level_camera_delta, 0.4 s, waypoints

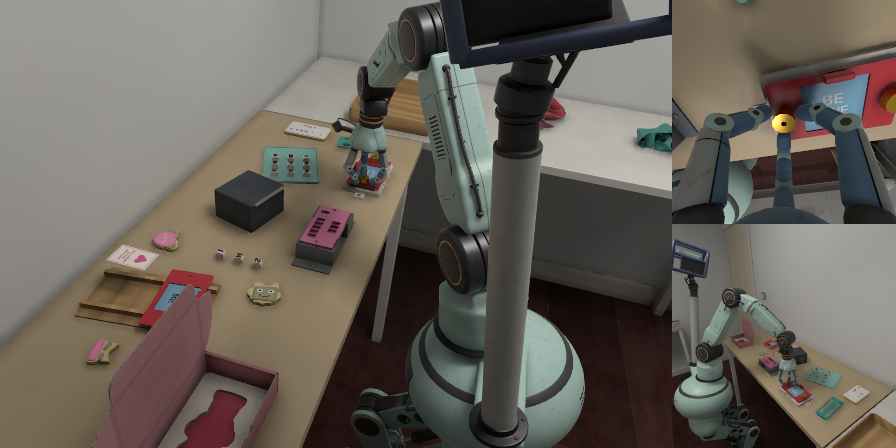R 121 704 1203, 0 100 1, 86 0 51, 32, tips 0 -24 147, 21 12 146, -21 12 146. Base. Camera 1595, 4 58 81, 100 -7 0

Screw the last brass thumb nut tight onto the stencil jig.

R500500502500389500500t500500500i500500500m500500500 B500500500
